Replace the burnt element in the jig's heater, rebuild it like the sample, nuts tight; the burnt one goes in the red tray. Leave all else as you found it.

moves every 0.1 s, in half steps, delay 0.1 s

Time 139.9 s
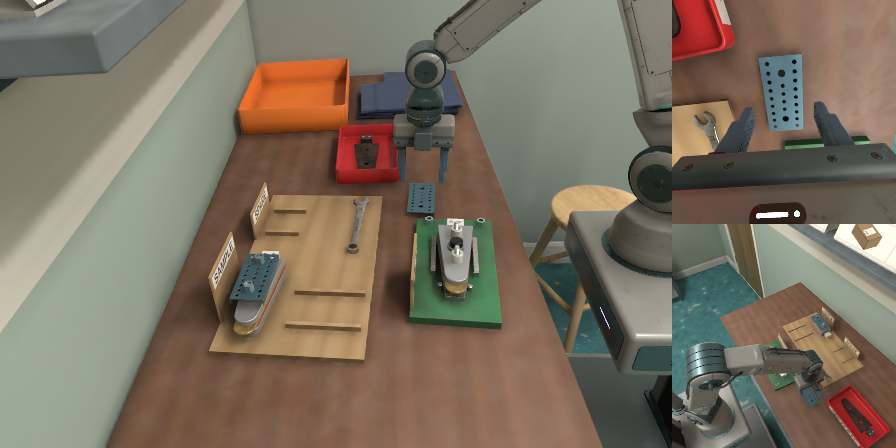C535 R532641486500600500599500484067e603532475

hold
hold
hold
hold
R500518500
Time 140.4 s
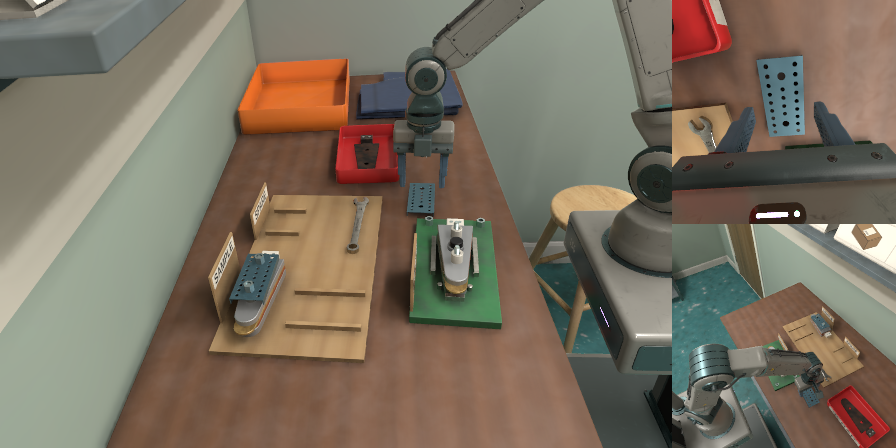C535 R532642486500600500599500484067e602532476

R500538500
R500544500
R500534500
R500520500
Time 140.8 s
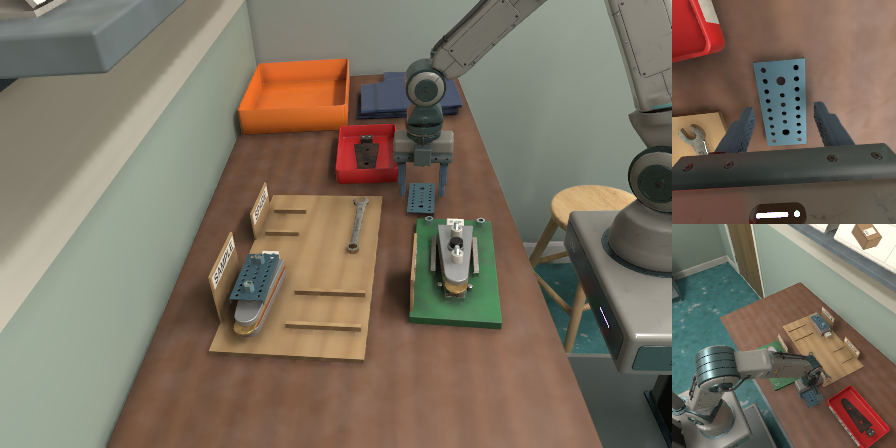C535 R532648486500600500599500484067e599534478

R500510500
hold
hold
R500500500500500500480
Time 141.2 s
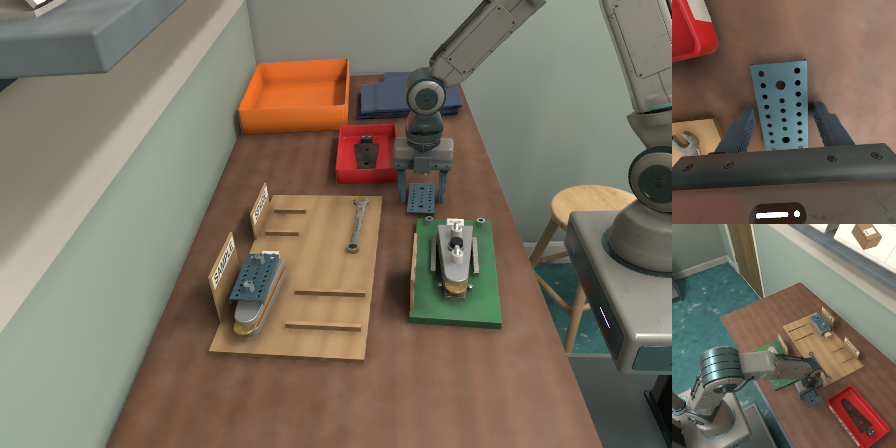C535 R532651486500600500599500484067e598535479

hold
hold
hold
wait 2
R500480500
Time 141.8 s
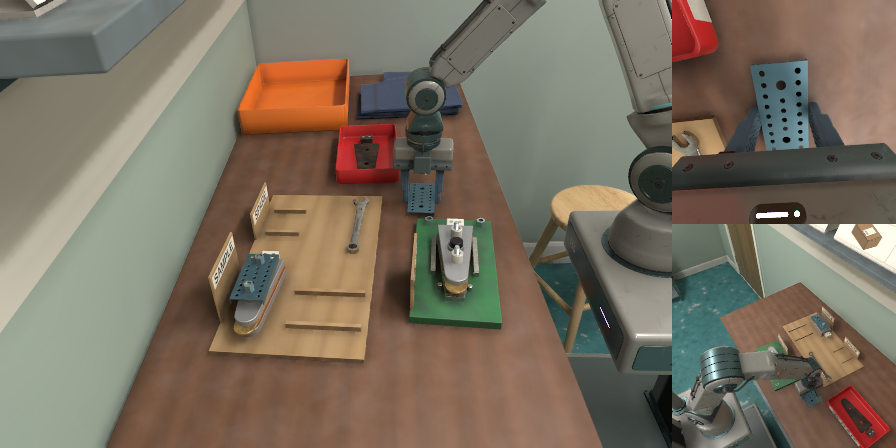C535 R532651486500600500599500484053e598535479

R500456500
R500428500
R501410497
R503410481
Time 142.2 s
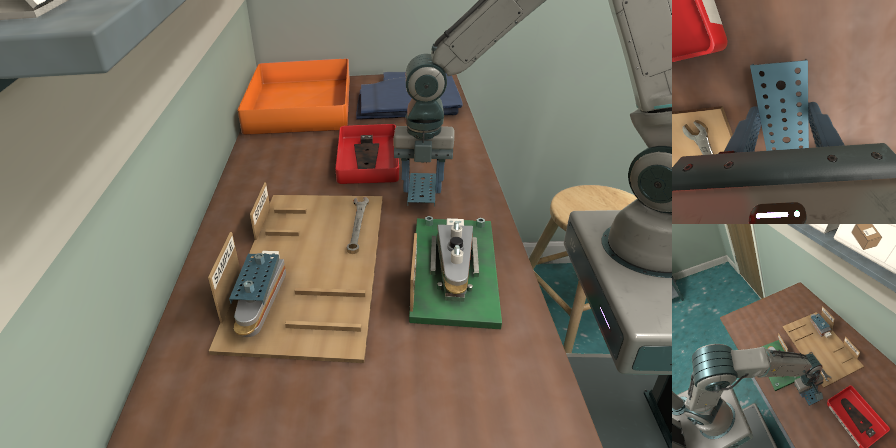C535 R532643486500600500599500484053e602532476

R505424458
R509456428e529482458
R512482405
R515498397
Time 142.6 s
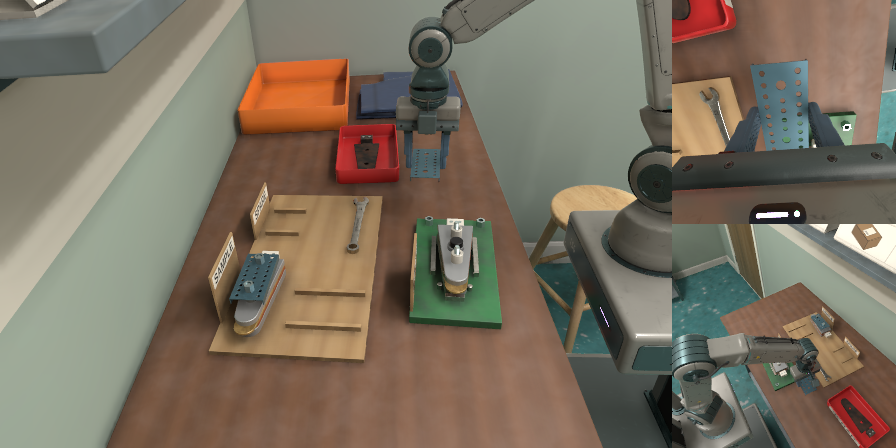C535 R533627477500600500599500484053e610527466

R514500395
R514500395
R514500395
R514500395
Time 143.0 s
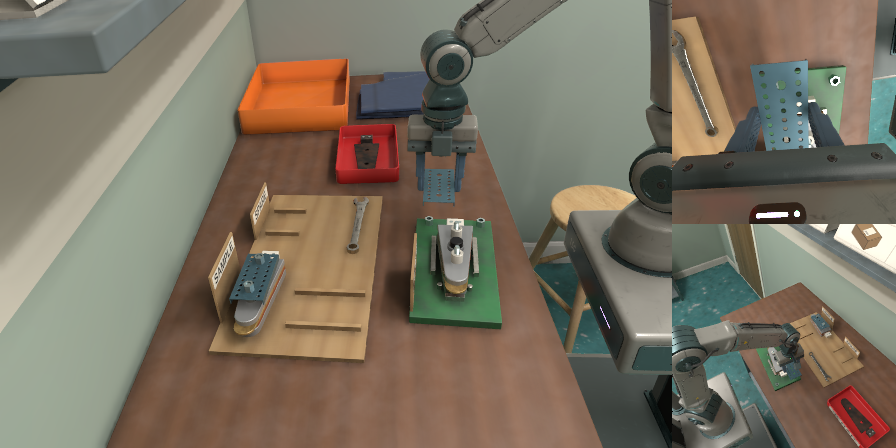C535 R536627452500600501599500484053e613525455

R514502399
R511510418
R508518444
R505514472
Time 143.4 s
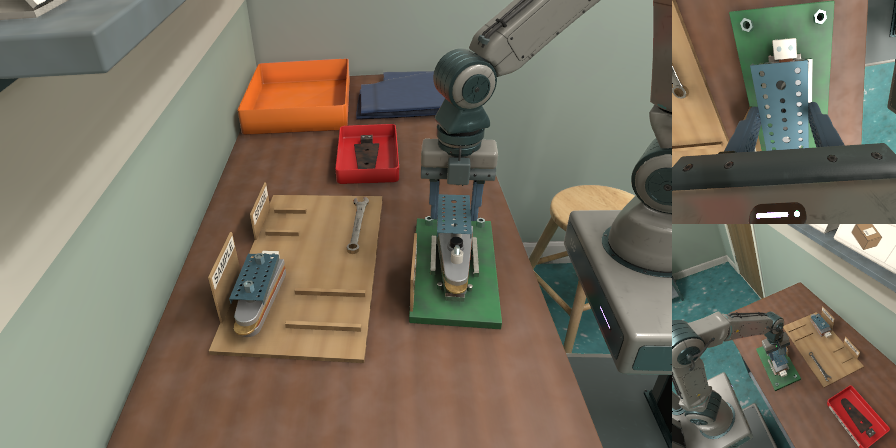C535 R539628435500600501599500484053e612525453

R502504490498500501500
hold
hold
R498504501
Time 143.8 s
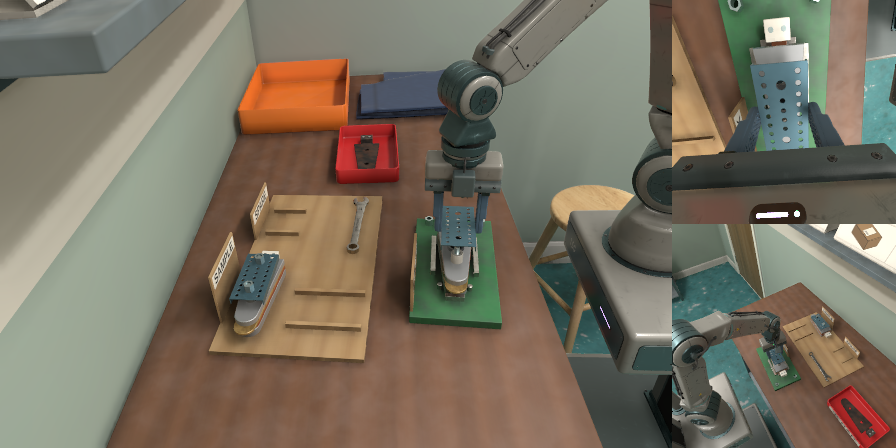C535 R539630431500600500599500484053e611525453

R498510501
R498514501
R500516500
hold
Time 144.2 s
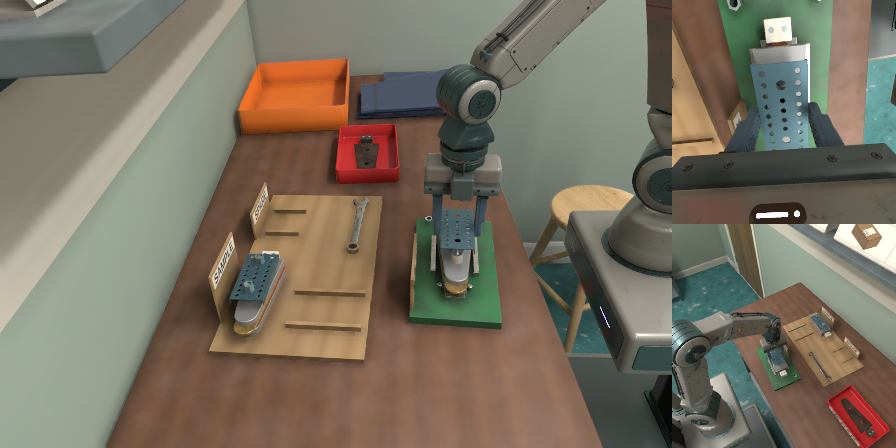C535 R539632431500600500599500484053e609526454

hold
hold
R500514500e487506515
R500528500e478508519
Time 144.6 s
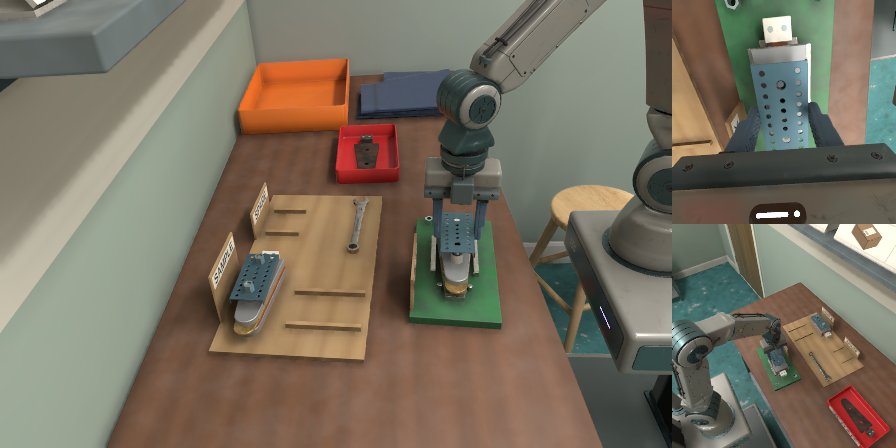C535 R539633431500600500599500484053e609526454

R499524503
R500508500500500500511
hold
R500502500
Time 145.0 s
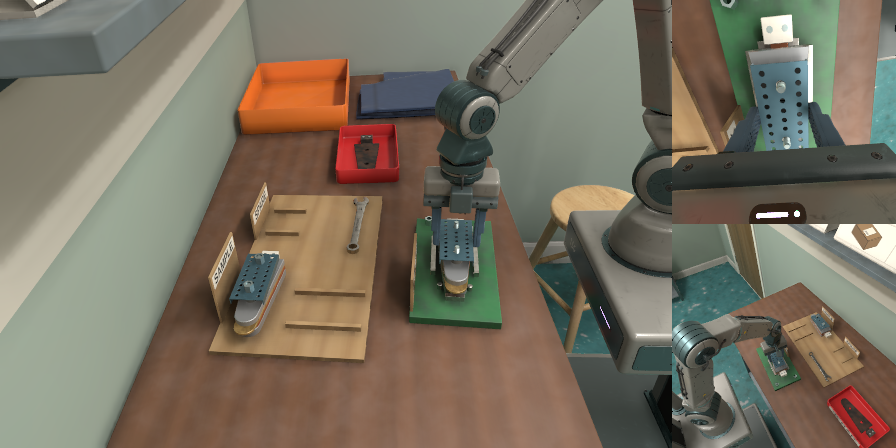C535 R539637431500600500599500484064e605527457

hold
hold
hold
R500474500
